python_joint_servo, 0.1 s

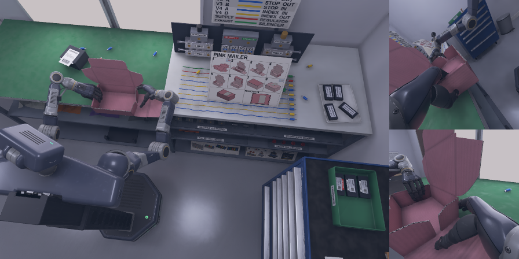R joints 31 44 -29 58 85 -81 -28, 574 -136 869, -23 71 -67, 83 50 24, 96, tips 29 -12 122, 21 108 123, 4 107 125, -12 107 121, -28 105 102. L joints 20 47 -23 65 72 -103 -76, 525 109 875, 0 -27 -96, 7 96 -27, 2, tips 17 -45 119, 20 -63 124, 5 -63 124, -12 -63 121, -27 -65 109. Torso joints 521. Base. Camera -122 -560 2140, 38 5 -92, 11 -99 -1
right.servo_j([0.547, 0.765, -0.511, 1.008, 1.488, -1.408, -0.495])
right.gripper.move(0.096)
right.move_thumb(0.029, -0.012, 0.122)
right.move_index(0.021, 0.108, 0.123)
right.move_middle(0.004, 0.107, 0.125)
right.move_ring(-0.012, 0.107, 0.121)
right.move_little(-0.028, 0.105, 0.102)
left.servo_j([0.345, 0.829, -0.396, 1.142, 1.256, -1.791, -1.320])
left.gripper.move(0.002)
left.move_thumb(0.017, -0.045, 0.119)
left.move_index(0.020, -0.063, 0.124)
left.move_middle(0.005, -0.063, 0.124)
left.move_ring(-0.012, -0.063, 0.121)
left.move_little(-0.027, -0.065, 0.109)
torso.move(0.521)
base.move(0.000, 0.000, 0.000)

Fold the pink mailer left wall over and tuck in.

right.servo_j([0.542, 0.750, -0.506, 1.000, 1.495, -1.392, -0.538])
right.gripper.move(0.090)
right.move_thumb(0.013, -0.008, 0.123)
right.move_index(0.022, 0.111, 0.121)
right.move_ring(-0.013, 0.107, 0.122)
right.move_little(-0.028, 0.104, 0.102)
left.servo_j([0.333, 0.812, -0.412, 1.111, 1.229, -1.763, -1.338])
left.gripper.move(0.000)
left.move_thumb(0.020, -0.068, 0.107)
left.move_index(0.020, -0.045, 0.117)
left.move_middle(0.005, -0.055, 0.121)
left.move_ring(-0.012, -0.060, 0.120)
left.move_little(-0.027, -0.062, 0.109)
torso.move(0.519)
base.move(0.000, 0.000, -0.001)
